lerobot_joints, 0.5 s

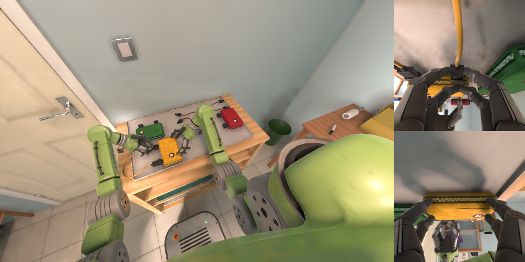R joints 5 3 39 69 97 -141 -117, 522 -75 54, -2 64 -77, -100 -3 0, 103, tips 19 -59 146, 18 59 147, -18 59 146, -18 -59 146. L joints 4 10 42 53 84 -129 -127, 574 82 45, 2 -60 -80, 100 3 0, 22, tips 18 14 146, 18 -24 147, -18 -5 144, -18 6 143. Torso joints 723. Base. Head -22 52. Camera 104 -28 701, 57 -23 -79, -37 -93 0
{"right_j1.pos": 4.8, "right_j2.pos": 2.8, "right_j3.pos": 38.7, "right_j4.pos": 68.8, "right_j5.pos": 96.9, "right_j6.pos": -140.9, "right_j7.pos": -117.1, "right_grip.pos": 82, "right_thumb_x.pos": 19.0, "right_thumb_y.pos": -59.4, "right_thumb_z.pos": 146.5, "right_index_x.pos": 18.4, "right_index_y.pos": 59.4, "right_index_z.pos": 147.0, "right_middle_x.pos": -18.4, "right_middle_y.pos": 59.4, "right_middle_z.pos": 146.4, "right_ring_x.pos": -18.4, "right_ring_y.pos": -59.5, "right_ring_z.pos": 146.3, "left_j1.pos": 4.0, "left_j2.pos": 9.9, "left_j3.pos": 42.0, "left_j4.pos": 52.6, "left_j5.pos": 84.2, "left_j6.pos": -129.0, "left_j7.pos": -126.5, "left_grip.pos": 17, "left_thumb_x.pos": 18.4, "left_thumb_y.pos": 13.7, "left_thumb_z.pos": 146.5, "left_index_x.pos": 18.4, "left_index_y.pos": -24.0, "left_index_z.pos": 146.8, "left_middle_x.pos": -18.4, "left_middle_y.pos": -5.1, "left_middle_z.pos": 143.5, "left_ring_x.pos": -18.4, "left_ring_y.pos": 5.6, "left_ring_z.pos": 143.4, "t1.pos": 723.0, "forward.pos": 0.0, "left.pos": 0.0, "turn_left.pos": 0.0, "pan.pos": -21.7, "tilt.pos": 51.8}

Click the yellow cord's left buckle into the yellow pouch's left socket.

{"right_j1.pos": 4.5, "right_j2.pos": 3.0, "right_j3.pos": 38.6, "right_j4.pos": 68.5, "right_j5.pos": 97.3, "right_j6.pos": -140.9, "right_j7.pos": -117.3, "right_grip.pos": 81, "right_thumb_x.pos": 18.1, "right_thumb_y.pos": -59.5, "right_thumb_z.pos": 146.0, "right_index_x.pos": 18.4, "right_index_y.pos": 59.5, "right_index_z.pos": 145.9, "right_middle_x.pos": -18.4, "right_middle_y.pos": 59.7, "right_middle_z.pos": 146.3, "right_ring_x.pos": -18.4, "right_ring_y.pos": -59.8, "right_ring_z.pos": 146.3, "left_j1.pos": 3.6, "left_j2.pos": 9.9, "left_j3.pos": 41.5, "left_j4.pos": 52.8, "left_j5.pos": 84.0, "left_j6.pos": -127.8, "left_j7.pos": -127.1, "left_grip.pos": 5, "left_thumb_x.pos": 18.3, "left_thumb_y.pos": -12.3, "left_thumb_z.pos": 132.4, "left_index_x.pos": 18.4, "left_index_y.pos": 15.0, "left_index_z.pos": 127.8, "left_middle_x.pos": -18.4, "left_middle_y.pos": 21.6, "left_middle_z.pos": 126.5, "left_ring_x.pos": -18.4, "left_ring_y.pos": -20.5, "left_ring_z.pos": 126.3, "t1.pos": 723.0, "forward.pos": 0.0, "left.pos": -0.1, "turn_left.pos": 0.0, "pan.pos": -21.6, "tilt.pos": 51.8}
